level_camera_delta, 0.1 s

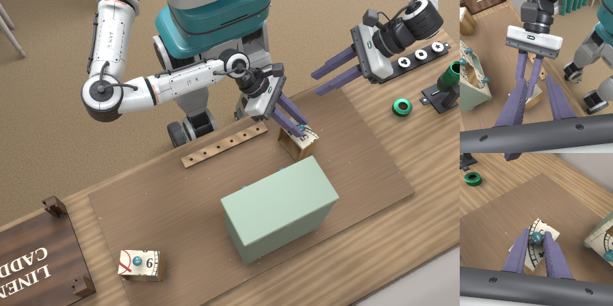R 173 1015 540, 67 69 -28, -38 0 -92, 27. L 205 882 588, -67 74 -7, -11 0 99, 35. Base. Camera 1147, -1 91 42, 100 1 0

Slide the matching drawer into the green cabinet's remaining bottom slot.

R500500500500500500473 L500500500 B500500500
